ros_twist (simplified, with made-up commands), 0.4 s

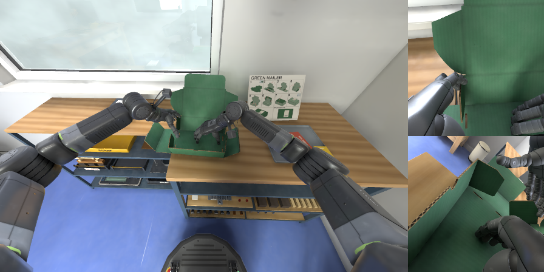R 551 -18 16, 7 1 -100, 11 99 1, 90, tips 15 -6 125, 21 99 126, 4 99 125, -12 99 121, -28 99 105. L 577 113 86, -10 -55 -83, -97 -13 21, 96, tips 15 36 106, 22 -131 106, 4 -131 108, -13 -131 104, -30 -123 86. Base. Head 0 42. Camera 121 0 520, 68 0 -73, 0 -100 0

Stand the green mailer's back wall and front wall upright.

right_twist: {linear: {x: -0.001, y: 0.001, z: 0.000}, angular: {x: 0.00, y: 0.00, z: 0.00}}
right_gripper: {position: 0.075}
right_thumb: {thumb_x: 0.000, thumb_y: -0.002, thumb_z: 0.000}
right_index: {index_x: 0.000, index_y: -0.012, index_z: 0.002}
right_middle: {middle_x: 0.000, middle_y: -0.012, middle_z: 0.000}
right_ring: {ring_x: 0.000, ring_y: 0.000, ring_z: 0.000}
right_little: {little_x: 0.000, little_y: 0.000, little_z: 0.000}
left_twist: {linear: {x: -0.024, y: 0.003, z: -0.002}, angular: {x: 0.02, y: -0.08, z: 0.00}}
left_gripper: {position: 0.096}
left_thumb: {thumb_x: 0.000, thumb_y: 0.000, thumb_z: 0.000}
left_index: {index_x: -0.001, index_y: 0.003, index_z: 0.001}
left_middle: {middle_x: 0.000, middle_y: 0.000, middle_z: 0.000}
left_ring: {ring_x: 0.000, ring_y: 0.000, ring_z: 0.000}
left_little: {little_x: 0.000, little_y: 0.000, little_z: 0.000}
cmd_vel: {linear: {x: 0.000, y: 0.000}, angular: {z: 0.000}}
head: {pan: 0.00, tilt: 0.00}
